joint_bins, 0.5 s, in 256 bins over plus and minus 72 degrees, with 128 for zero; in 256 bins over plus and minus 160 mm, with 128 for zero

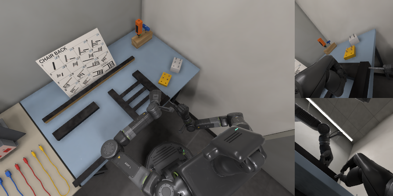R joints 20 46 -71 104 -118 -78 132, 411 -143 14, 97 23 7, -8 5 100, 0, tips 16 37 124, 17 54 126, 6 45 63, -10 43 56, -22 41 51. L joints 72 26 -78 109 27 -55 57, 515 -63 34, 23 -27 -94, -78 53 -34, 0, tips 21 -44 80, 17 -47 124, 6 -43 75, -10 -40 66, -23 -39 60. Torso joints 201. Base. Camera 209 270 930, 34 -27 -90, -50 -86 7

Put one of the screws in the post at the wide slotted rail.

128 128 128 128 128 128 128 0 128 128 128 128 128 128 128 128 128 128 128 128 128 128 128 128 128 128 128 128 128 128 0 128 128 128 128 127 128 128 128 128 128 128 128 128 128 128 128 128 128 128
